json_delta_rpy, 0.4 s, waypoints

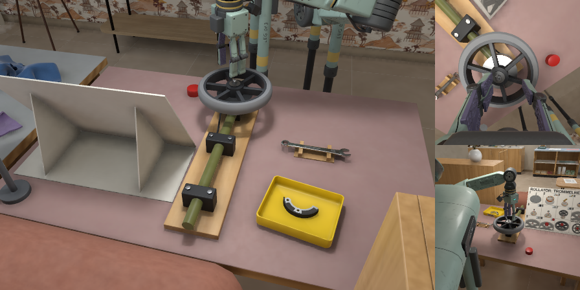R 540 -309 976, 0 0 -100, -87 -50 0, 56. Base. Camera 1403 -389 1459, -75 4 -66, 7 100 -3

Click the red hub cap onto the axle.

{"arm": {"position": {"x": -76.1, "y": -57.1, "z": -7.0}, "rotation": {"roll": 0.3, "pitch": -0.3, "yaw": 3.2}, "grip": 0.52}, "base": {"forward": -0.1, "left": -0.1, "turn_left": 0.0}}
